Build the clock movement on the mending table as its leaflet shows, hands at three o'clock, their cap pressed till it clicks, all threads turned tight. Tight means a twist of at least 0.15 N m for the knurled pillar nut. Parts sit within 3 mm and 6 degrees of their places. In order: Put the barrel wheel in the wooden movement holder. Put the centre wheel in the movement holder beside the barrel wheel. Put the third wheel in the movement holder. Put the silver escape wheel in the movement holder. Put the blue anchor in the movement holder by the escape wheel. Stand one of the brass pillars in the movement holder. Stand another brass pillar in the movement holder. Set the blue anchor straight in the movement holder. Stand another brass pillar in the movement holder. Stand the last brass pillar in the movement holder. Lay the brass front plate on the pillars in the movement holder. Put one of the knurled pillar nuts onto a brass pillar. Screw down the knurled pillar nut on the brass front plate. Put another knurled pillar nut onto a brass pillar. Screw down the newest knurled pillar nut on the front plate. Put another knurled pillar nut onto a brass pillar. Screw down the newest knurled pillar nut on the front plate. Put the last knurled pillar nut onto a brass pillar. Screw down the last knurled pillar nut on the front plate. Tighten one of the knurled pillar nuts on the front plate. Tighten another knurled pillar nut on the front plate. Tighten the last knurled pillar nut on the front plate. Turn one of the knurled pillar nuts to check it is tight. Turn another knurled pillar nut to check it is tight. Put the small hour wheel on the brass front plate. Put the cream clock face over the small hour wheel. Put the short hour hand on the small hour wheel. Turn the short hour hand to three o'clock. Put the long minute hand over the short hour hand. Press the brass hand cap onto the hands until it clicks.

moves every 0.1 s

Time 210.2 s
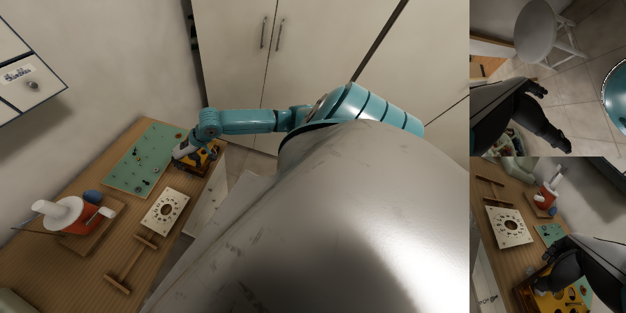C556 R457628324500600500400500491040t520517625i524572625m506573625e552583337 L451688172558577473581449529096t515512623i521394624m504394625e462596134

R494499512t495508499
R499500514t493505499
R504500513t492501500
R508501510t494498500
R511501505t496495501
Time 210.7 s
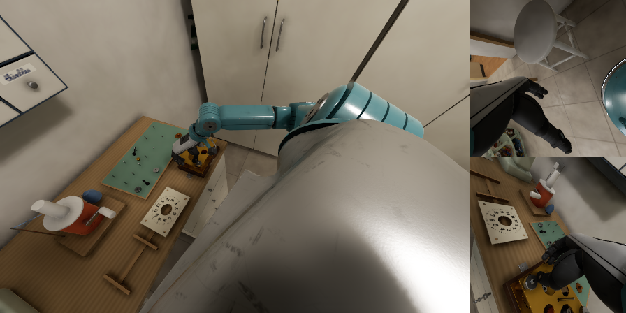C557 R456628329500600500400500491027t516530623i524572625m506573625e552581338 L451688172558577473581449529096t515512623i521394624m504394625e462596134

R512501501t497492501
R511501495t499490502
R509501491t501489502
R506501488t504490502
R501500486t506493501
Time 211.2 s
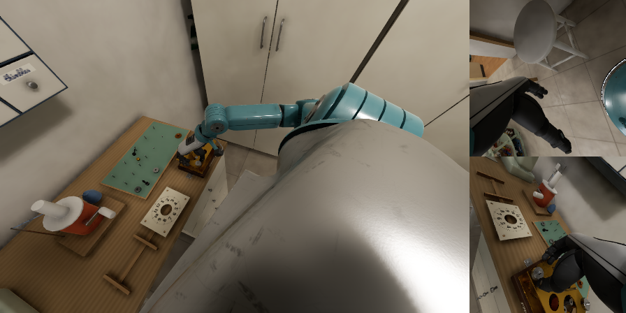C557 R461628328500600501400500491036t508521624i524572625m506573625e557579338 L451688172558577473581449529096t515512623i521394624m504394625e462596134

R495500487t508497501
R491500491t507501500
R489500495t505505500
R487500499t503508499
R488500504t500510499
